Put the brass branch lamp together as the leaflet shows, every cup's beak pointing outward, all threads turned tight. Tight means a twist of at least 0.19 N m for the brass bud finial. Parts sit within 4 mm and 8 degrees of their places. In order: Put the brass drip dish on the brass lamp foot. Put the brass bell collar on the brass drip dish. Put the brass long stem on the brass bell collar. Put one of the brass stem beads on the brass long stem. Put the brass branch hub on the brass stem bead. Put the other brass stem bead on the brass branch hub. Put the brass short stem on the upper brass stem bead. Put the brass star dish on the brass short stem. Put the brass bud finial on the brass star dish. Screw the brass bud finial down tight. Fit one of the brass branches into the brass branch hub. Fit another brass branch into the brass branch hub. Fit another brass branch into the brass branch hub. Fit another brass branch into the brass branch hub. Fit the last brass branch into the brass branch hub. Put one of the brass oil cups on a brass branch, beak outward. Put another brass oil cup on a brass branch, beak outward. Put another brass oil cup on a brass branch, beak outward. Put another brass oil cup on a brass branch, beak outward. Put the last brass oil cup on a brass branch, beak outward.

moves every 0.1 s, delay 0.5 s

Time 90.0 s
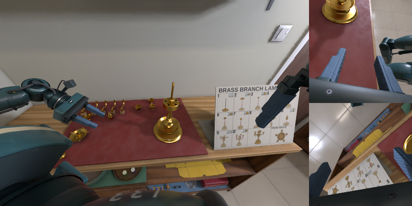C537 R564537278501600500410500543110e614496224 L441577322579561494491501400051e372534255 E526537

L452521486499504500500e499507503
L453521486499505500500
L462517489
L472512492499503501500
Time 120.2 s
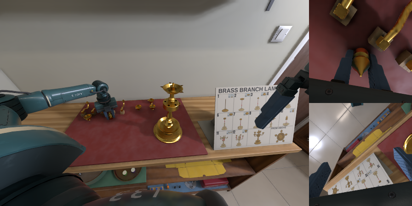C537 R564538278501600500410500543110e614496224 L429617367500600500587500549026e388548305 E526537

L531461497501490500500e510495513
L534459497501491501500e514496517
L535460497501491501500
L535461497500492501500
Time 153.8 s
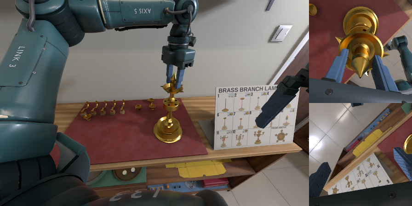C537 R564538278501600500410500543110e614496224 L518546342500600500561500420043e444496322 E526537

L500500500500468500460
L501500500500483500460
L500500500500495501460
hold
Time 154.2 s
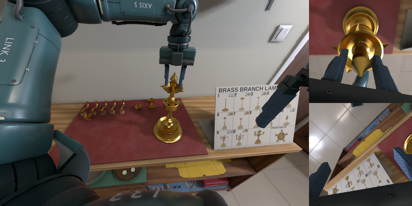C537 R564537278501600500410500543110e614496224 L518546342500600500600500494043e446491318 E526537

hold
L500500500500500500500
L500500500500504500500
L499500500500523500500
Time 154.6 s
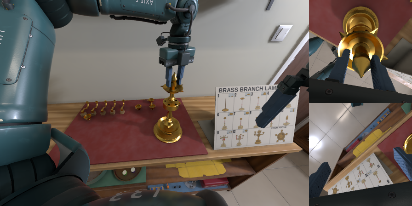C537 R564537278501600500410500543110e614496224 L518546342500600500590500543028e447487314 E526537

L499500500500543500500
L499500500500552500500
L499500500500553500500
L499500501500554500500e497510508
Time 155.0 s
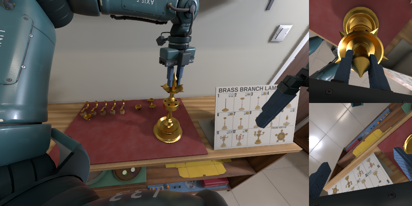C537 R564537278501600500410500543110e614496224 L518546342500600500591500542027e447487314 E526537

L500500501500554500500
L500500501500553500500
L500500501500553500500
L500500501500554501500e500509506
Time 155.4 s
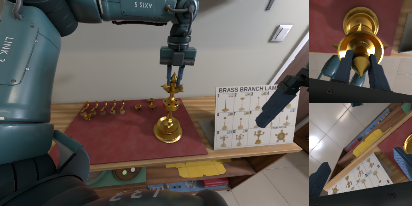C537 R564537278501600500410500543110e614496224 L518546342500600500595500470027e445493319 E526537

L501500501500553501500
L501500501500548501500
L501500501500543500500
L501500501500540500500e501505504
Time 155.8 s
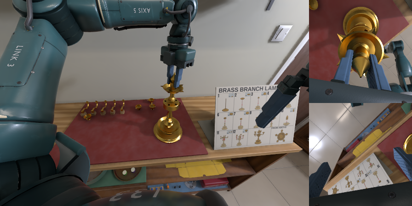C537 R564537278501600500410500543110e614496224 L518546342500600500553500415027e444496322 E526537

L502500501500539500500
L503500500500540500500
L502500500500541500500
L501500501499541500500
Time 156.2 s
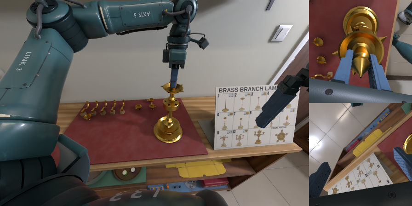C537 R564537278501600500410500543110e614496224 L517546343500600500473500404027e444502325 E526537

L501500501500540500500e502504502
L501500502500540500500
L502500501500541500500
L503500499500541501500
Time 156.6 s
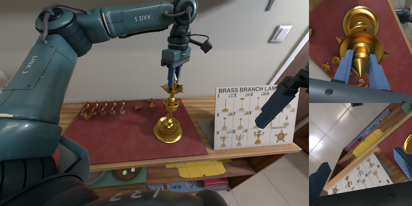C537 R564538278501600500410500543110e614496224 L518547343500600500429500430026e444504327 E526537

L502500499500541500500
L502500499499541501500
L502500499500540501500e503502501
L502500498500541500500
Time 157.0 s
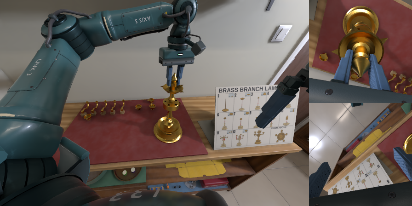C537 R564538278501600500410500543110e614496224 L518546343500600500401500490027e445507328 E526537

L502501499500541500500
L502501499500541501500
L502501499500538501500
L502501499500524500500
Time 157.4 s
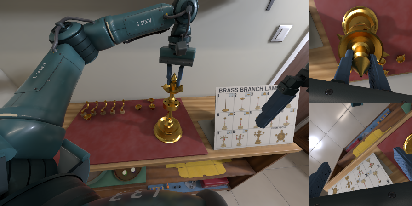C537 R564538278501600500410500543110e614496224 L518546343500600500412500547027e446510329 E526537

L502501499500509500500
hold
hold
L501501499500501500517
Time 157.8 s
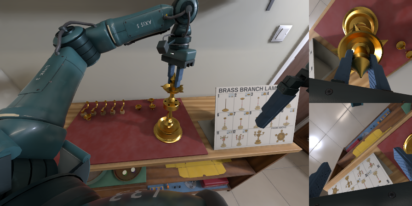C537 R564538278501600500410500543110e614496224 L518546343500600500453500588027e447513330 E526537

hold
hold
hold
hold
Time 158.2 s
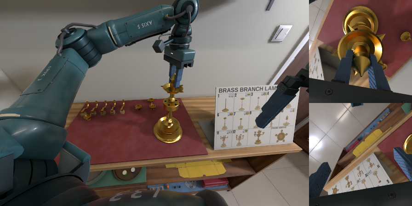C537 R564538278501600500410500543110e614496224 L519546343500600500460500591026e447513331 E526537

hold
L500492500
L500484500
L500480499
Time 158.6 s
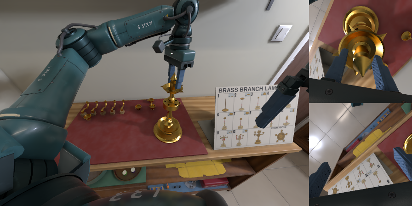C537 R564538278501600500410500543110e614496224 L519547342500600500460500592043e447513331 E526537

L500478499e506487495
L500476500500499500500e505486494
L499477501500497500500e505488494
L498481502500487500500e502484492
L496485504500474500500e498482490
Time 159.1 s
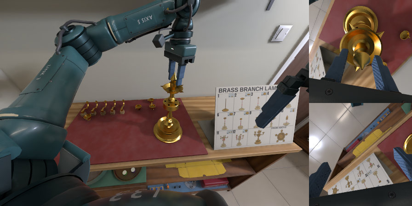C537 R564538278501600500410500543110e614496224 L519542342500600500460500592043e447512330 E526537

L493489505500467500500e495483490
L490493507500464500500e492484490
L487498509500463500500e488489493
L484503511500463500489e486496497
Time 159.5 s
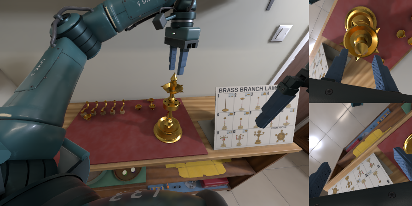C537 R564538278501600500410500543110e614496224 L518531343500600500452500588043e449504327 E526537

L481509513500462500500
L478514514500462500500
L476519516500463500500
L474524517500463500500
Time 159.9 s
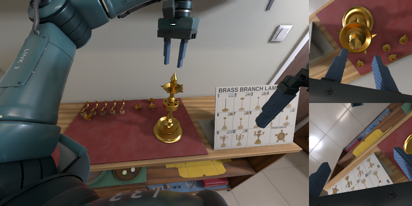C537 R564538278501600501410500543110e614496224 L514528346500600500414500551043e446498323 E526537

L472528518500463500500e475509500
L471530519500463500500e476509499
L471532519500463500500e476512499
L471534519500463500500e477514500
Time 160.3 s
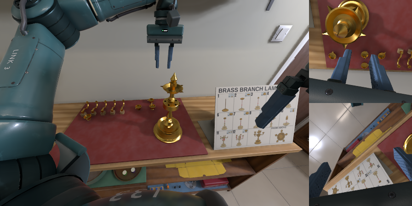C537 R564538278501600500410500543110e614496224 L506533351500600500400500503032e440499323 E526537

L471534519500463500500e480514500
L471534519501463500500e481514499
L472532518501463500500e483513499
L473530518500463500500e486512499
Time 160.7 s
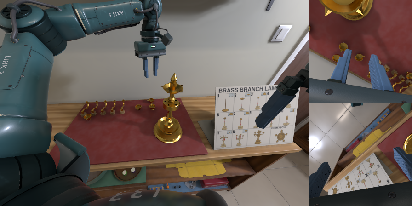C537 R564538278501600500410500543110e614496224 L492547361500600499418500442032e427504323 E526537

L475530517500463500500e489511499
L476529516500463500500e489516501
L476527515500463500500e489519502
L476527515501463500500
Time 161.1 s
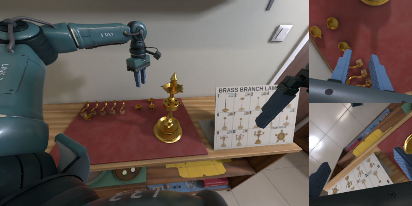C537 R564538278501600500410500543110e614496224 L481560368500600500456500410032e420509323 E526537

L477526515501463501500
L478525515500463501500e495516502
L478525514500463500500e495516502
L479526514500463500500
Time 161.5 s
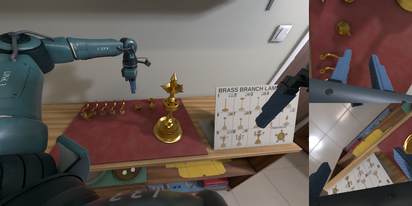C537 R564538278501600501410500543110e614496224 L468575376501600500519499402032e414517323 E526537

L479525514501462500500
L479525514501463500500
L478524514500463500500
L480523513500465501500
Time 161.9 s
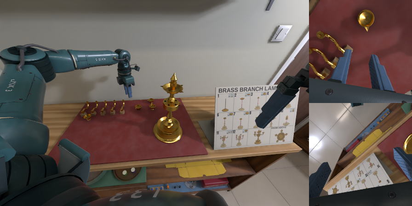C537 R564538278501600501410500543110e614496224 L459585382500600500564500423032e412522324 E526537

L485518510501472501500e501512503
L489513507501480500500
L493507504500490500500
L498502501500497500500
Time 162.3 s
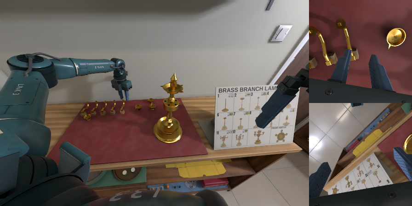C537 R564538278501600500410500543110e614496224 L448598389500600500597500477032e411529325 E526537

L501499500
hold
hold
hold
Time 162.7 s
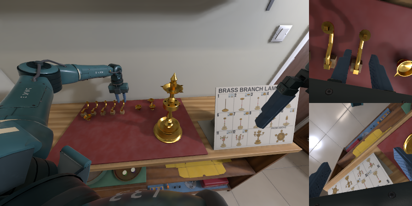C537 R564538278501600501410500543110e614496224 L443604393500600500600500509032e412533326 E526537

L501509500
L502518500500501500500
L501522499
L500520500
L500517500
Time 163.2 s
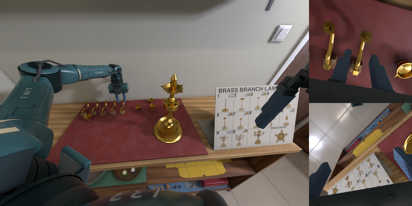C537 R564538278501600500410500543110e614496224 L443604393500600500600500509032e411532326 E526537

L500513500
L500507500
hold
hold
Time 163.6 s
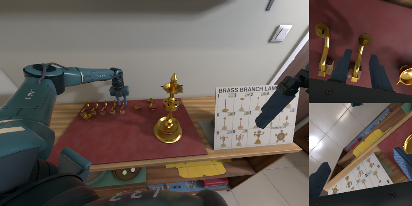C537 R564538278501600500410500543110e614496224 L444610392500600500600500508032e412535326 E526537

L500500500500500500468
hold
hold
hold
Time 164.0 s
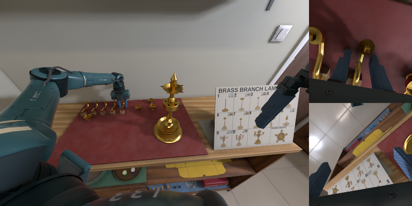C537 R564538278501600500410500543110e614496224 L444616392500600500600500508032e413537327 E526537

hold
hold
hold
hold
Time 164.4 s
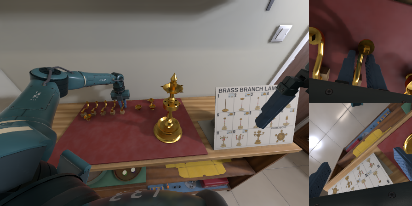C537 R564538278501600500410500543110e614496224 L444616392500600500600500508015e413537327 E526537

L500492500
L500484500
L501480499
L504479499
L513479497
L524479494501500500500
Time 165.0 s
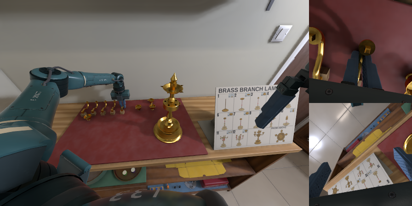C537 R564538278501600500410500543110e614496224 L444615392500600500600500508009e413537327 E526537

L534476491e508485502
L539474489
L542474489
L542475489500500500500
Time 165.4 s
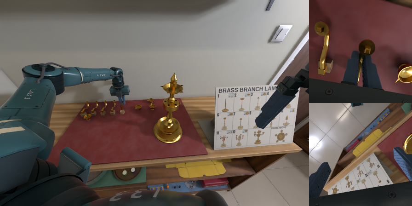C537 R564538278501600500410500543110e614496224 L446606392500600500600500508009e412533326 E526537

L542475488
L542474489
L543474489501500500500
L543475489
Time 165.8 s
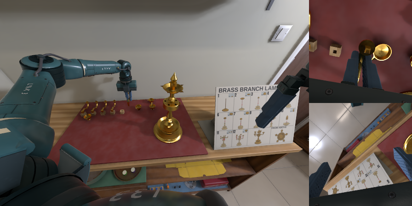C537 R564537278501600500410500543110e614496224 L460596388500600502600500508009e415528327 E526537

L542475488e528484503
L542475489
L543475489
L543476488500499500500
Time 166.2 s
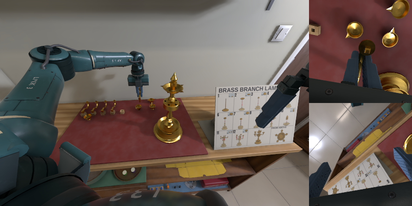C537 R564537278501600500410500543110e614496224 L479585383500600502600500508009e424523329 E526537

L543477487
L543477486
L542478486501500500500
L541480485
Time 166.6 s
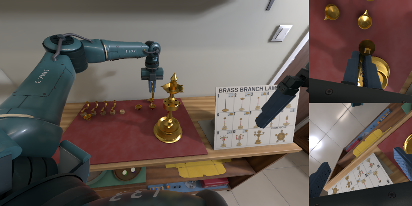C537 R564538278501600500410500543110e614496224 L498574378500600502600500508009e436517331 E526537

L533485487
L523489491
L512494495
hold
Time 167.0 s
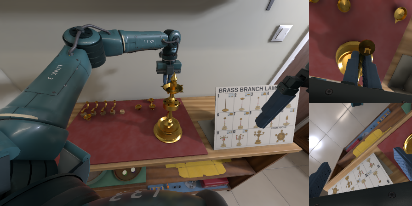C537 R564538278501600500410500543110e614496224 L518564371500600502600500509009e451512330 E526537

hold
hold
hold
hold
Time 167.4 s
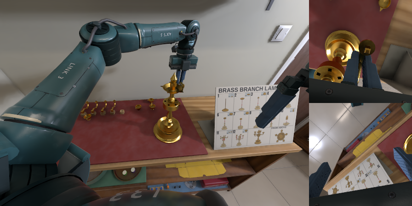C537 R564538278501600500410500543110e614496224 L531558366500600503600500509009e465510328 E526537

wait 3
L490502497
L479504494
L473505493e467495502
L473507492500501500500e469495501
L479509493
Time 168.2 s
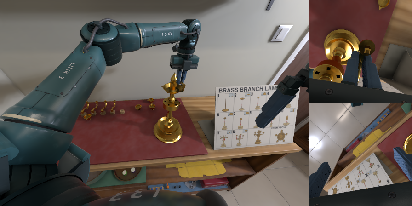C537 R564538278501600500410500543110e614496224 L531558366500600503600500509009e465510328 E526537

L485510495
L493508498
L498506500
L500504500
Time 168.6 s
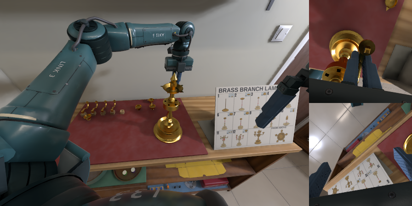C537 R564538278501600500410500543110e614496224 L522560364500600503600500509009e452508328 E526537

L500504500
L500504500
L500503500
hold
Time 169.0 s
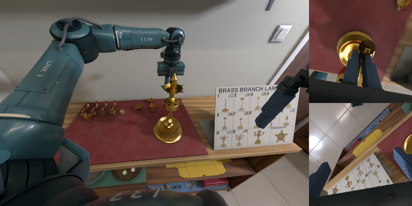C537 R564538278501600500410500543110e614496224 L516564362500600503600500508009e447509329 E526537

hold
L500501500
L500501499
hold
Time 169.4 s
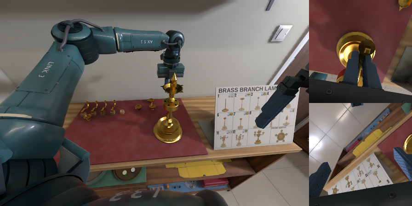C537 R564538278501600500410500543110e614496224 L516565362500600503600500508009e447510329 E526537

L500499498
hold
hold
L501500500
hold
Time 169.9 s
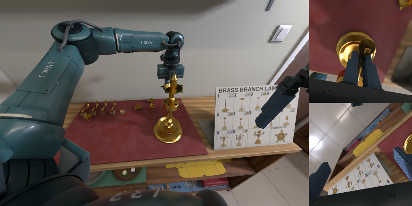C537 R564538278501600500410500543110e614496224 L516566362500600503600500508009e447510329 E526537

L500501500
L500502500
hold
hold
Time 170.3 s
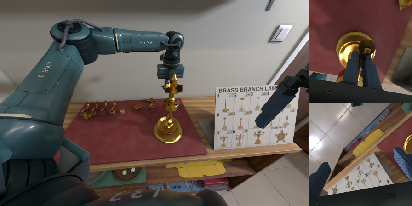C537 R564538278501600500410500543110e614496224 L516566362500600503600500508009e447510329 E526537

hold
L500503500
L500506500
L500507501
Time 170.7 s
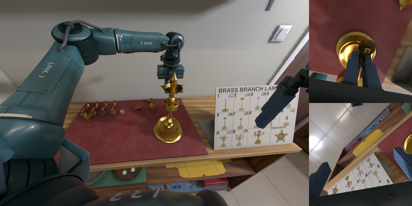C537 R564538278501600500410500543110e614496224 L516567362500600503600500508009e447510329 E526537

L500506501
L500504500
hold
hold
L501501500500500500521
